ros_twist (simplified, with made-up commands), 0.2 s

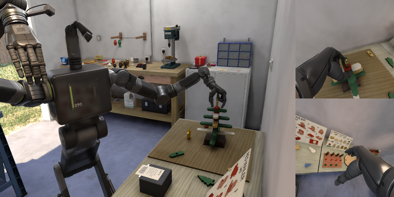R 439 -261 603, 0 0 -100, 100 0 0, 96, tips 15 -12 123, 21 106 124, 4 106 125, -13 107 122, -28 104 102. L 345 676 245, 25 -43 -87, -86 -51 0, 25, tips 16 -18 124, 15 -72 126, 6 -44 65, -10 -41 57, -22 -41 52. Base. Camera 1117 -381 739, -77 55 -33, 60 80 -4

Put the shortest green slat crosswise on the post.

right_twist: {linear: {x: 0.000, y: -0.002, z: 0.000}, angular: {x: 0.00, y: 0.00, z: 0.00}}
right_gripper: {position: 0.096}
right_thumb: {thumb_x: 0.000, thumb_y: 0.000, thumb_z: 0.000}
right_index: {index_x: 0.000, index_y: 0.000, index_z: 0.000}
right_middle: {middle_x: 0.000, middle_y: 0.000, middle_z: 0.000}
right_ring: {ring_x: 0.000, ring_y: 0.000, ring_z: 0.000}
right_little: {little_x: 0.000, little_y: 0.000, little_z: 0.000}
left_twist: {linear: {x: -0.032, y: 0.051, z: 0.045}, angular: {x: 0.00, y: 0.00, z: 0.00}}
left_gripper: {position: 0.027}
left_thumb: {thumb_x: -0.001, thumb_y: -0.006, thumb_z: 0.000}
left_index: {index_x: 0.000, index_y: 0.000, index_z: 0.000}
left_middle: {middle_x: 0.000, middle_y: 0.002, middle_z: 0.021}
left_ring: {ring_x: 0.000, ring_y: 0.002, ring_z: 0.021}
left_little: {little_x: -0.005, little_y: -0.004, little_z: 0.005}
cmd_vel: {linear: {x: 0.000, y: 0.000}, angular: {z: 0.00}}
